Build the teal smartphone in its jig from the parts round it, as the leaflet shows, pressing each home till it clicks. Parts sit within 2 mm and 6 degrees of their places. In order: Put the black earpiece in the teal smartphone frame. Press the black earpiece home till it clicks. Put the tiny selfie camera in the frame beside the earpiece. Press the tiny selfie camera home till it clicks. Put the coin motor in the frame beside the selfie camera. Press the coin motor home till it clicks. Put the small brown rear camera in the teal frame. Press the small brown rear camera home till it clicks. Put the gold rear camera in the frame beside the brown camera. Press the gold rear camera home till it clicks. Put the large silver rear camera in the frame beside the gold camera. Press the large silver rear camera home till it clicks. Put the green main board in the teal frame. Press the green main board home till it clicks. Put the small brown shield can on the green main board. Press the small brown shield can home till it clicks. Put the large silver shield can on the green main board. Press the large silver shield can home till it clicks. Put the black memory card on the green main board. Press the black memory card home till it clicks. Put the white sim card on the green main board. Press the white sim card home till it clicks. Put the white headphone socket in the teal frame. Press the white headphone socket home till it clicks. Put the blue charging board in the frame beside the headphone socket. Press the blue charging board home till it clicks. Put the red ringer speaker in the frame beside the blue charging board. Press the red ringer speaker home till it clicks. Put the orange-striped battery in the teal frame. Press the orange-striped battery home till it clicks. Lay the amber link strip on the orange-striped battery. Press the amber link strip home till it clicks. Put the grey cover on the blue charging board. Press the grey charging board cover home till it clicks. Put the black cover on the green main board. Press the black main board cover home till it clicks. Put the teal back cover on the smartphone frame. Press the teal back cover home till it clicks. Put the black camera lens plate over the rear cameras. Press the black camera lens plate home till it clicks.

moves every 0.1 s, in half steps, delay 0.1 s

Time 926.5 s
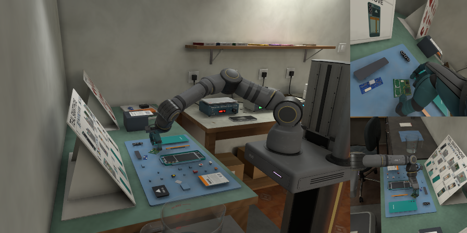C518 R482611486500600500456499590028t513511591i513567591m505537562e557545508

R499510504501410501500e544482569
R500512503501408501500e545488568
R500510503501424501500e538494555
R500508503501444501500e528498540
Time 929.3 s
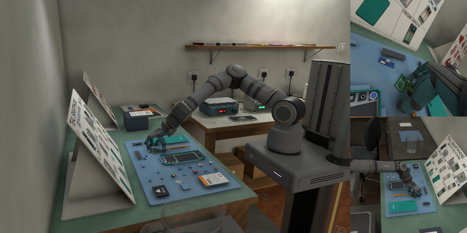C518 R482615487498600501410498543018t513517591i514559591m505537556e566542523

R497504500500526500500
R497504500500536500500
R497504500500544500500
R499504499500552500500e472514466
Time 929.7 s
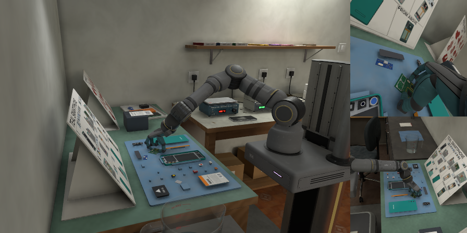C518 R482615487498600501415498553018t512517591i514559591m505537556e564542520

R497504497500556500500
R497504497500560500500
R497504497500560500500
R499504499500562500500
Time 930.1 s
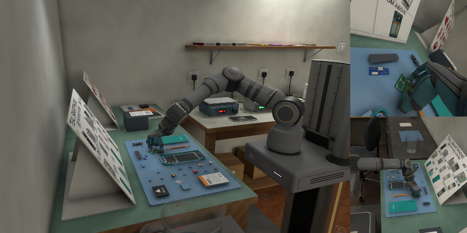C518 R482615487498600502434498575018t512517591i514559591m505537556e560544515

R500504497500562497500
R500504497500562497500t502502499e470534451
R499504496501562499500
R499504496500562500500
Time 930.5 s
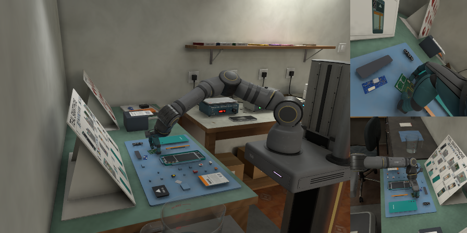C518 R481615486499600502462498592018t512517591i514559591m505537556e555547507

R500504497500560500500
R500504497500558500500
R500504497500556500500
R500504497500550500500
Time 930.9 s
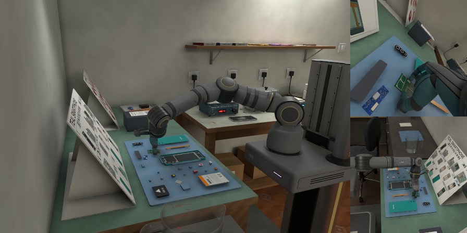C518 R481615486500600502493498600018t513517591i514559591m505537556e551553499

R500504497501540499500
R501504499501528499500
hold
hold
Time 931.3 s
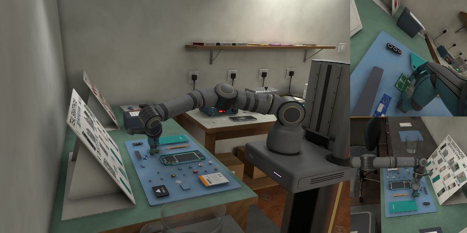C518 R481615486500600502517498599018t513517591i514559591m505537556e549558491

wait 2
R500502500t501501499i500497499
R500500500t500501500i500499500
Rt500499500i500501500
R500498500t500498500
R500492500t500497500i500502500
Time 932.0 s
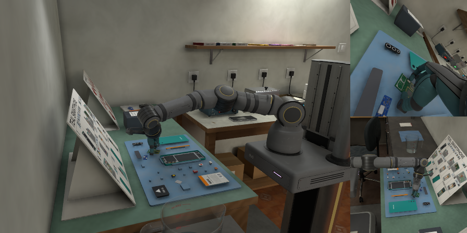C518 R481615486500600503520497598018t513517591i514560591m505537556e549559490

R501486501t500497500i500503500
R506476500497500500500t500497500i499505500m500500502
R508474500496500501500m500500504
R508478500496500501500m500500505
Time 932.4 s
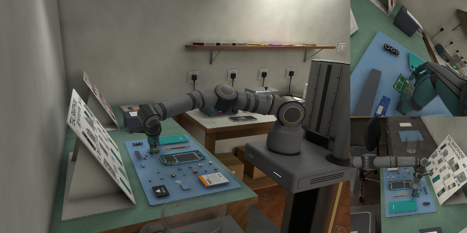C518 R481613486501600502520498598023t513514591i514563591m505537556e549558490

Rm500500504
Ri500501500m500500503
hold
hold
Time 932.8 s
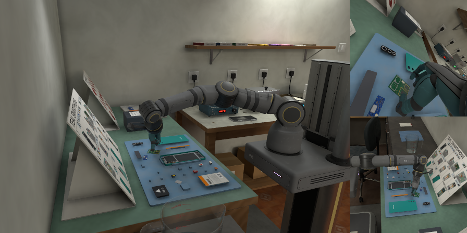C518 R482611485500600501520499598025t513513591i513566591m505536562e550555492

R499500501500482500500t501506499i501494500
R499500501500462500500t501511500i501489501
R497498503500434500500t501511500i501488501e523456562
R499498504500414500500t501508500i500495500
R499498504500400500500t501505500i501496500
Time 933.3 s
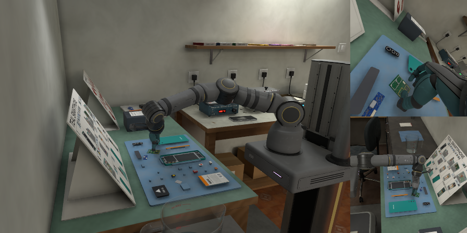C518 R482611486500600501503499600013t514521591i514557592m505536562e551552496

R500498503501396501500i500499499e547448583
R500498503501394501500t500499498i502492497m500500499
R500500503501394501500t500497500i500498500m500500501
R499500504501392501500t500501500e557474579
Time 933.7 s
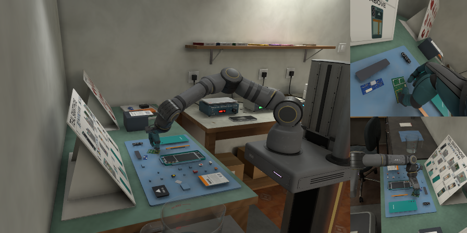C518 R481611486499600501450499587006t515526591i515553591m505536562e558543509

R499500504500394500500t501509497i501493497m500500499
R499498504499394501500t500501500i500501500m500501500
R499498504499394501500t500500501m500501500e551510573
R497498506497394503500t500497502i499505502m500500501
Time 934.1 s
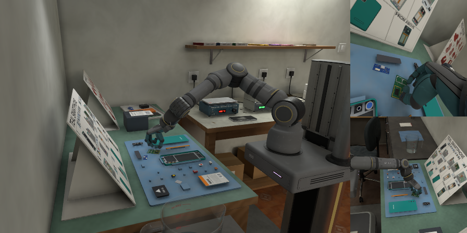C518 R481611487499600501410498544000t515529589i516547590m505537562e567539521

R497498506499394504500e537546571
R496498507499394504500
R493496507499394504500
R493498507497394503500e501612544
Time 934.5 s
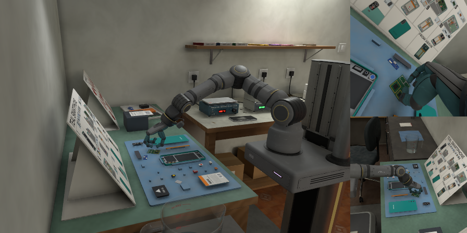C518 R481611487498600500401498486005t515527591i515552592m505537563e573545532

R493498507497392503500e482618521
R496500507497392503500e466612497
R496502504497392503500e453586470
R497502503496398501500
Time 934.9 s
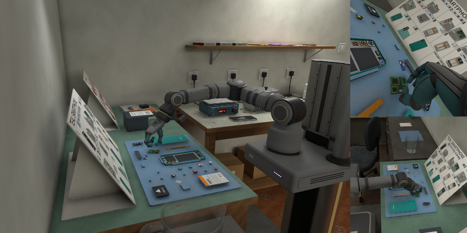C518 R480610488498600498425497434005t515527591i515552592m505537563e572562537

R499502501497406500500
R499500501499426501500
R500500500499446501500
hold
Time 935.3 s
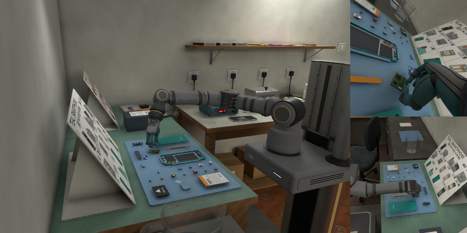C518 R480611489499600495469495405005t515527591i515552592m505537563e563569528

R500500500500486500500
hold
hold
hold
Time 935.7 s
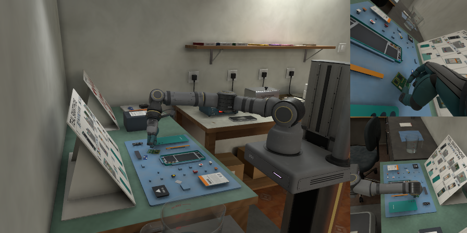C518 R480611489499600494482494402005t515527591i515552592m505537563e560570524

R504506499501500501500
R506516497
R507522499
R504522499
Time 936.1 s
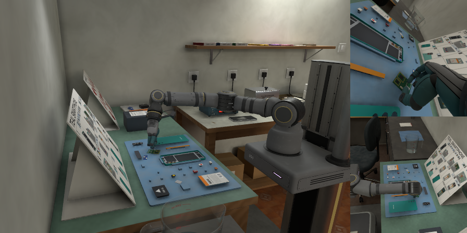C518 R480612489499600495482495402005t515527591i515552592m505537563e560570525

R500518500
R500514500
hold
hold
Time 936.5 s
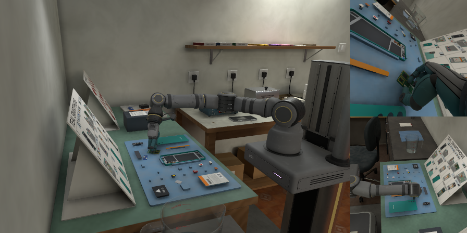C518 R481615489499600495482495402005t515527591i515552591m505537563e560571526

hold
Rt500507500i501496501
hold
Ri501495501
R500504500501498499500t500500499i500494500
R500504497i500494500
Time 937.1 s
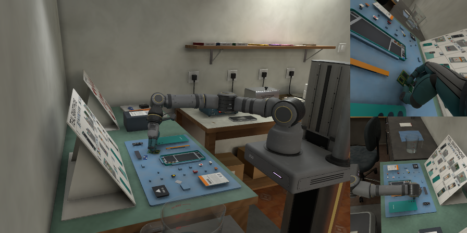C518 R481615489499600495482495402001t515530592i516549592m505537563e560571526

Ri500495499
Rt500503498i500499499m500500499
Rt500504498i500500499m500500497
R500500500t500505498i500499499
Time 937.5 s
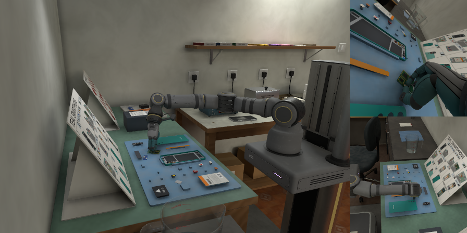C518 R481615489499600495482495402000t515529590i516545591m505537562e560571525

R500498500m500500497
R499494499t500504499m500500497
R500492500
R500488500
R500484500
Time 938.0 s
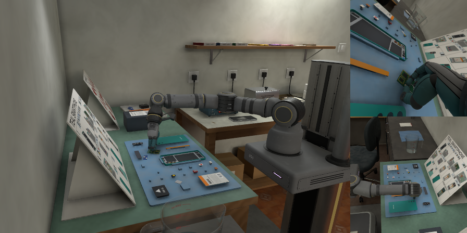C518 R481615489500600495483495402000t514530591i516545591m506537558e560571525

R500478500
R499474499
R500476500
R500484500
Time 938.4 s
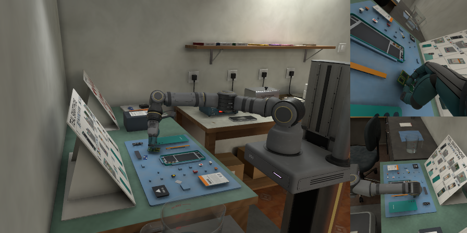C518 R481612489499600495483495402000t514530591i516545591m506537557e560570525

hold
hold
hold
R508496492500514500500e520506525
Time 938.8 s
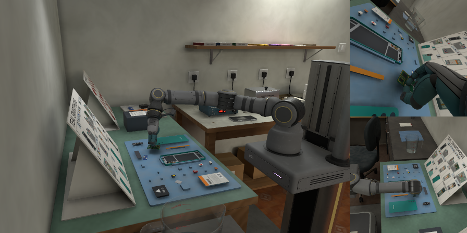C518 R481610489499600495483495402000t514530591i516545591m506537557e560569525

R518492482500532500500e537500548
R532488470499554499500e564494572
R545486460497570500500
R552490453496580499500
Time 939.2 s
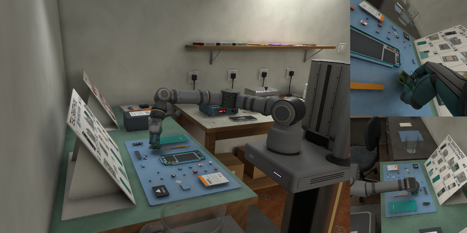C518 R484609486499600496465496407000t514530591i516545591m506537557e565569531

R556494449494584500500
R558502448494584500500e565404528
R558508448494584500500e549384501
R555514450494580500500e534374474
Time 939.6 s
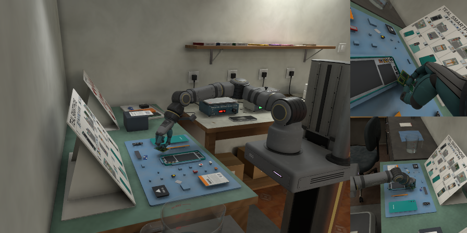C518 R492608478496600496427495432000t514530591i516545591m506537557e577558540

R551516455493572499500e518386459
R540516463493556499500e507418462
R528514475494542500500e500454472
R516510484
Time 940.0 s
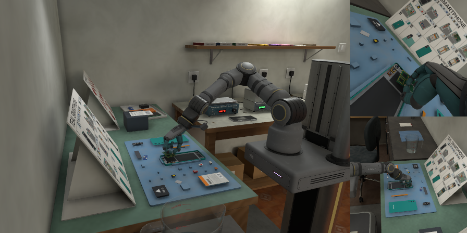C518 R500611472495600495407493465000t514530591i516545591m506537557e581540536

hold
hold
R499500499500502500500
hold
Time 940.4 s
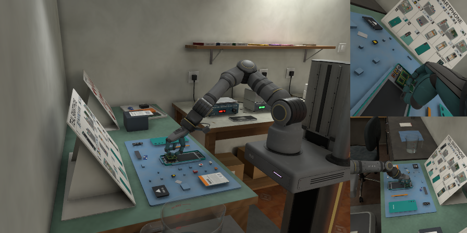C518 R501612470494600494404493472000t514530591i516545591m506537557e580538534

hold
hold
R499504501494502494500
R499510501491506489500
R499514501
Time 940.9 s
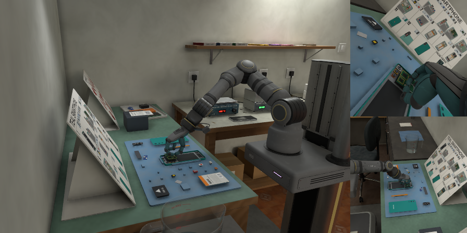C518 R501612470494600494404493473000t514530591i516545591m506537557e580538534

R499514501
R497510500
hold
hold
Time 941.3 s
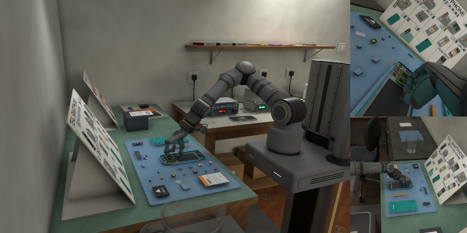C518 R501614470499600491403496475000t514530591i516545591m506537557e579539534

hold
hold
R500500500t501502499i500499499
Rt501500500i500499500
Rt500499500i500501500
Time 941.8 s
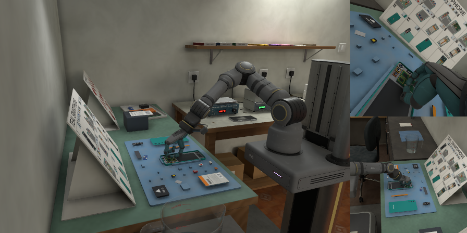C518 R501614470499600491403496475000t514530591i516545592m506537557e579540534

Rt500498500i500502500
Rt500497500i500503500
R500500500t500497500i499506500m500500502
Rm500500503
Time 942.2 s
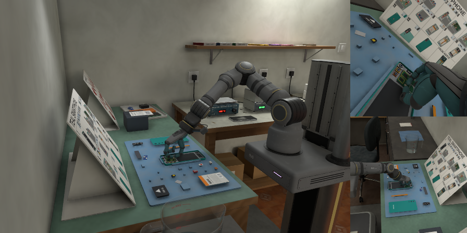C518 R501614470499600491403496475001t514528591i516547592m506537557e579540534

Rt500499500m500500504
Rm500500502
Rm500500502
R500494500
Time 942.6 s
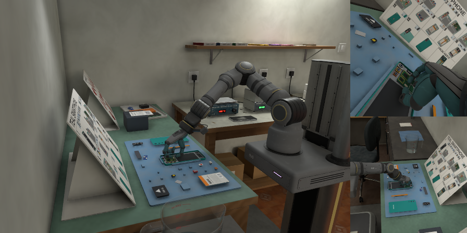C518 R501614470499600491403496475005t514526591i515552592m506537561e579539534

R500486500t500501500
R497482500500492500500
R494484497503476500500
R490490496504452501500e496534518
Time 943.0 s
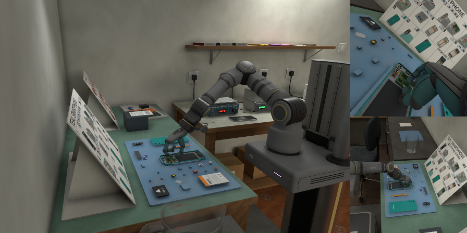C518 R501612470499600491404496473005t514527591i515552592m506536562e580539534

R489494494507430501500e489566528
R486498494508414503500e479598533
R484496493508406506500e472606523
R487498493507414507500e466598509
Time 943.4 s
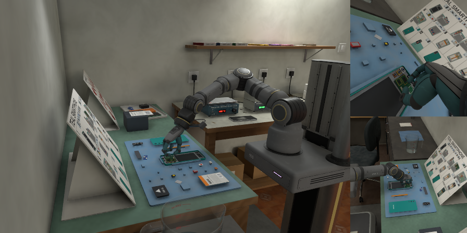C518 R499611470501600495420498440004t515527591i515552592m506536562e578547537

R490498493506432506500e473566499
R494500497503456503500e482542496
hold
hold
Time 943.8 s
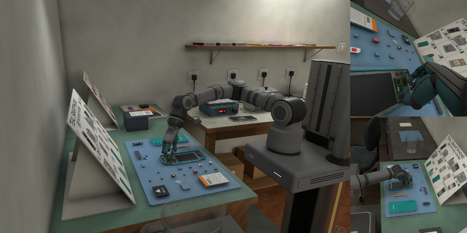C518 R498611469500600498446498416004t515527591i515552592m506536562e574559538

hold
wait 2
R500504500501512501500t499494500i499506500
R500510500501522501500
R500510500501522501500t500495500
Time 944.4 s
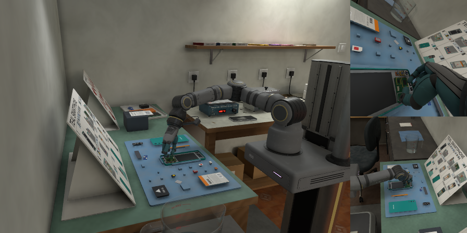C518 R497611469499600498447498415006t514526591i515553592m506536562e573560538

R500510500
hold
R500506500
R500508500500502500500
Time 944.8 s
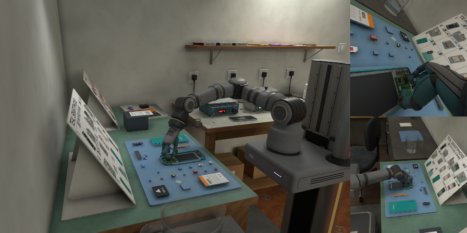C518 R497613469499600499440498420013t514521591i514558592m506537562e574557538

R500510500
hold
R500504500500498500500
R500502500500492500500
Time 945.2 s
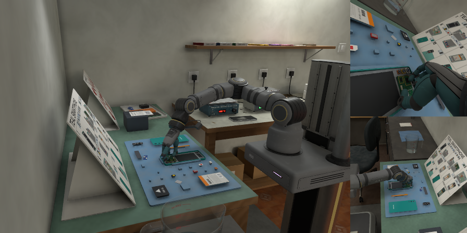C518 R497614469499600499439498421013t514522591i514558592m506537562e574558538

R500502500500486500500t500499500
R499502499500482500500
R499502499500482500500
R499502499499486501500
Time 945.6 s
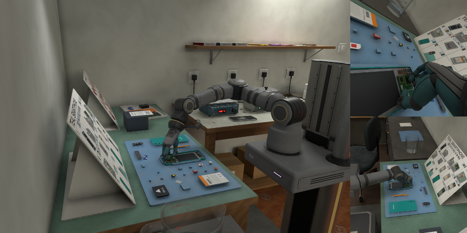C518 R498614469499600499444498417013t514521590i514558592m506537562e574559538

hold
R500500500t499499501
hold
hold
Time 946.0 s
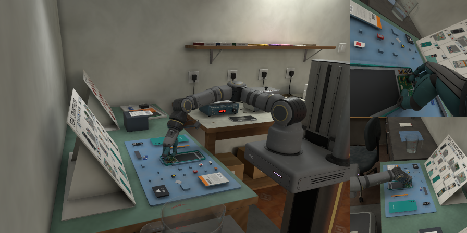C518 R498614469498600498449497414013t514521590i514558592m506537562e573561538

R499502501
hold
R499502501501496499500
R499502501501492499500
R497502500500488500500
R499502499500488500500
hold
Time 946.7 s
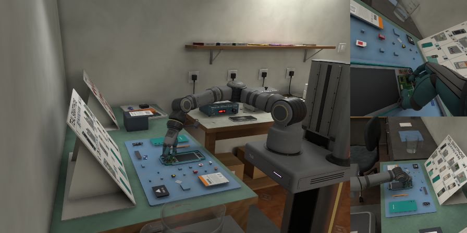C518 R497614469499600499452498413013t514521590i514558592m506537562e573562538

hold
hold
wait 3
R499502501500496500500
R499502501500492500500
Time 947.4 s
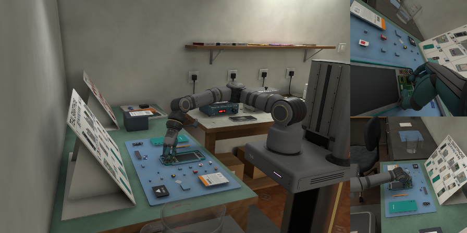C518 R498614469499600499455498411013t514521590i514558592m506537562e572563538

R499502501500492500500i500499500
Rt499499501
hold
hold
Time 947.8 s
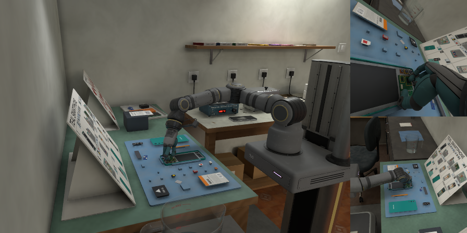C518 R498614469499600499458498409013t514521590i514558592m506537562e572563537

hold
R499502499499498499500i500501500
R499502499500494500500
R499502499500492500500
R497502500499492501500
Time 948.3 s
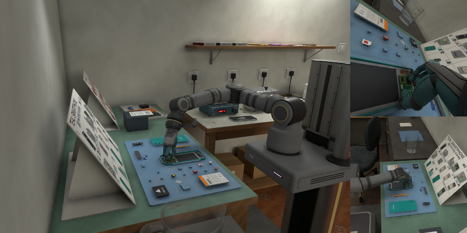C518 R498614469499600499460498409013t514521590i514558592m506537562e571564537

hold
hold
hold
hold
hold
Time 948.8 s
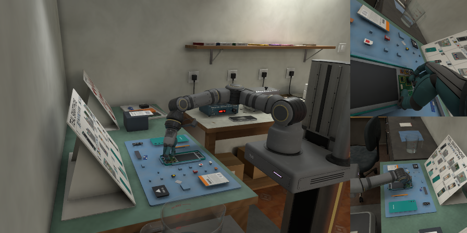C518 R497614469499600498462498407013t514521591i514558592m506537562e571564537

hold
R500502500500504500500
R500502500500506500500
hold
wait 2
